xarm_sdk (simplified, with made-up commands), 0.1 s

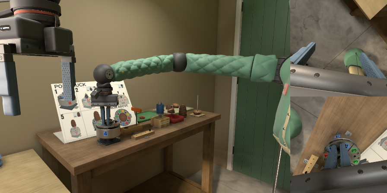R 864 80 107, 0 0 -100, 96 26 0, 9. L 705 566 295, 0 0 -100, 0 -100 0, 110. Base. Camera 447 827 350, 30 -94 -16, -95 -30 -1
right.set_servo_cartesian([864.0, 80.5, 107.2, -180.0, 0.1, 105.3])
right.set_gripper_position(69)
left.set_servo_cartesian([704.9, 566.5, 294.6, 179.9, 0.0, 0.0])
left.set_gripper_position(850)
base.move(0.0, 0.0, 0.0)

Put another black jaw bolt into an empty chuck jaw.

right.set_servo_cartesian([863.9, 80.3, 105.0, -180.0, -0.1, 105.2])
right.set_gripper_position(0)
left.set_servo_cartesian([705.1, 566.5, 294.6, 179.9, 0.1, 0.0])
